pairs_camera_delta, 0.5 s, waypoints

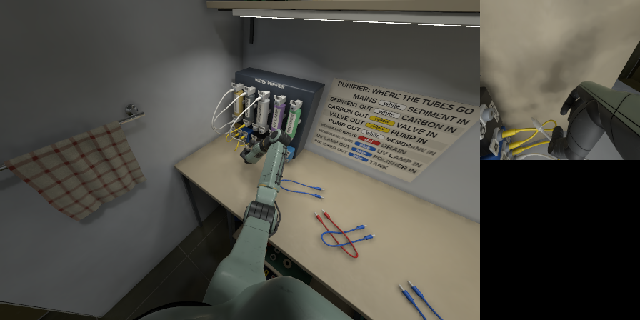R 38 -60 930, -44 -38 81, -38 90 22, 16, tips 22 31 129, 23 81 130, 7 52 89, -13 48 79. Base. Head -53 43. Camera 690, 0 -73 -68

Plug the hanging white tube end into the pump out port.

position x=+2 y=+0 z=-2 rotation rx=+0.0 ry=+0.0 rz=+0.2 grip=+1 thumb thumb_x=+0 thumb_y=+0 thumb_z=+0 index index_x=-1 index_y=+0 index_z=+0 middle middle_x=+0 middle_y=+0 middle_z=-1 ring ring_x=+0 ring_y=+0 ring_z=+0 | base forward=+22 left=+0 turn_left=-1.0
